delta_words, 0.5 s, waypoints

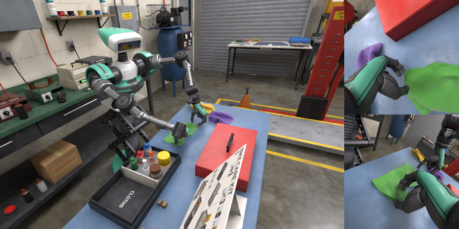R -4 634 828, -11 97 23, 24 -20 95, 32, tips 15 23 125, 24 70 125, 6 71 125, -10 41 66, -21 39 60. L 123 631 998, -33 94 10, -90 -34 27, 32, tips 15 -23 124, 24 -70 126, 6 -70 125, -10 -40 66, -22 -40 59. Base. Camera 663, -3 49 87, 100 5 0

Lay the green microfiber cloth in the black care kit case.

R left 16 up 87 away 16 tipnear 12 cw 19 tipright 5t500500500i500500500m500500500r500500500l500500499 L right 9 up 93 away 33 tipnear 9 cw 18 tipright 18 close 1t500501500i500500500m500500500r500500500l501500501 B500500500
